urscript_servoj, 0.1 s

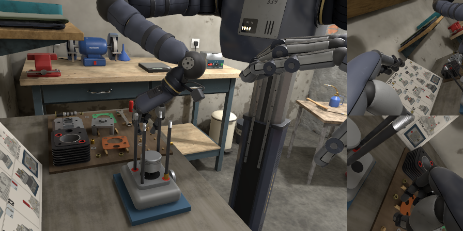R joints 83 25 -118 119 48 -102 127, 414 -147 969, -13 -23 -97, 87 -49 0, 11, tips 15 28 124, 15 65 126, 7 44 74, -10 40 66, -22 39 60. L joints 55 38 -23 56 120 -96 -75, 594 260 1190, 3 -65 -76, -4 76 -65, 96, tips 15 12 123, 21 -106 124, 4 -106 125, -13 -107 122, -28 -104 102. Torso joints 838. Base. Camera 895 335 1286, -72 -58 -36, -65 76 7
servoj([1.4402, 0.4295, -2.0528, 2.0708, 0.8417, -1.7719, 2.2094]) # right
rq_move(226) # right
set_thumb([0.015, 0.028, 0.124]) # right
set_index([0.015, 0.065, 0.126]) # right
set_middle([0.007, 0.044, 0.074]) # right
set_ring([-0.010, 0.040, 0.066]) # right
set_little([-0.022, 0.039, 0.060]) # right
servoj([0.9661, 0.6654, -0.3953, 0.9774, 2.0953, -1.6740, -1.3158]) # left
rq_move(0) # left
set_thumb([0.015, 0.012, 0.123]) # left
set_index([0.021, -0.106, 0.124]) # left
set_middle([0.004, -0.106, 0.125]) # left
set_ring([-0.013, -0.107, 0.122]) # left
set_little([-0.028, -0.104, 0.102]) # left
set_torso([0.838])
set_base([0.000, 0.000, 0.0000])

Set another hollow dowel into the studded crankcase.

servoj([1.4163, 0.6106, -2.0189, 2.0728, 0.7920, -1.7116, 2.3170]) # right
rq_move(225) # right
set_index([0.016, 0.064, 0.125]) # right
set_little([-0.021, 0.039, 0.059]) # right
servoj([0.9654, 0.6662, -0.3952, 0.9797, 2.0954, -1.6735, -1.3150]) # left
set_base([0.000, 0.000, 0.0003])
